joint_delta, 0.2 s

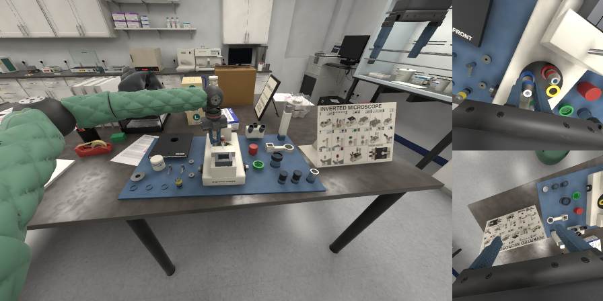R joints -14 128 27 93 127 -95 19, 678 -528 1377, 0 0 -100, 0 100 0, 110. L joints 96 32 -93 102 94 -89 -93, 760 34 1017, 0 0 -100, 28 -96 0, 23. Torso joints 643. Base. Head -1 36. Camera 150 -5 1416, 80 -2 -60, -3 -100 0

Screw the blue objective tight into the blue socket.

R500501501498501499499500 L499500504500502499240477 T498 B500500500
